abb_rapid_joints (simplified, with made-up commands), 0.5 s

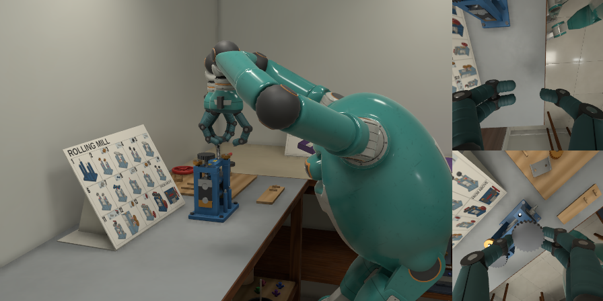R joints 137 59 -83 101 -63 93 38, 459 -89 1038, -1 -1 -100, -83 -56 1, 42, tips 0 -30 145, 12 30 146, -12 27 146. L joints 125 79 -63 114 -61 107 -133, 410 211 1076, 0 1 -100, -93 36 1, 34, tips 0 26 130, 12 -25 130, -12 -25 130. Torso joints 393. Base. Camera 313 1592 1369, 7 -97 -22, -100 -7 -1
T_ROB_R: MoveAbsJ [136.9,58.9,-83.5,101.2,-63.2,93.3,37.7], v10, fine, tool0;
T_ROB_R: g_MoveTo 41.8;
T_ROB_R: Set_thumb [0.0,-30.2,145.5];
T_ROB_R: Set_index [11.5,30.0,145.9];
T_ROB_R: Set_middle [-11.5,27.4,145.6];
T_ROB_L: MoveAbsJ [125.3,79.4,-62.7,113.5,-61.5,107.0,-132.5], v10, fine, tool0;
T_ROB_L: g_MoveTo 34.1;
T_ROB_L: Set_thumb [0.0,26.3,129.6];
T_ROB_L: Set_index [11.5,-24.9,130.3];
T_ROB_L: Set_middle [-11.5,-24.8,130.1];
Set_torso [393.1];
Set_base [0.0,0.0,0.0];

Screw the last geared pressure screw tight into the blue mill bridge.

T_ROB_R: MoveAbsJ [136.8,59.6,-83.4,101.9,-63.2,93.3,37.8], v10, fine, tool0;
T_ROB_R: g_MoveTo 26.8;
T_ROB_R: Set_thumb [0.0,-7.7,138.2];
T_ROB_R: Set_index [11.5,10.9,140.7];
T_ROB_R: Set_middle [-11.5,14.3,142.5];
T_ROB_L: g_MoveTo 34.4;
T_ROB_L: Set_thumb [0.0,26.2,129.6];
T_ROB_L: Set_index [11.5,-25.3,130.2];
T_ROB_L: Set_middle [-11.5,-25.0,130.1];
Set_base [-0.1,0.1,0.0];
